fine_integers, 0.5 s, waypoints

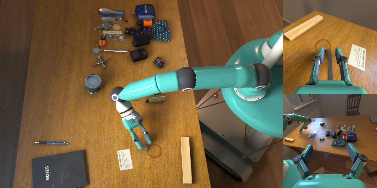R 450 -53 284, 41 86 -31, 87 -47 -14, 96. L 257 686 33, -83 23 -50, 26 96 0, 34. Camera 49 1058 1239, 27 -40 -88, -76 -65 6
45024,-5251,28400,-18553,-9878,-12249,9600,25717,68571,3311,-2794,-20808,-1632,3385

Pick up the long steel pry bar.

45017,-5251,28402,-18550,-9880,-12255,9600,25759,68575,1604,-2798,-20817,-1631,0
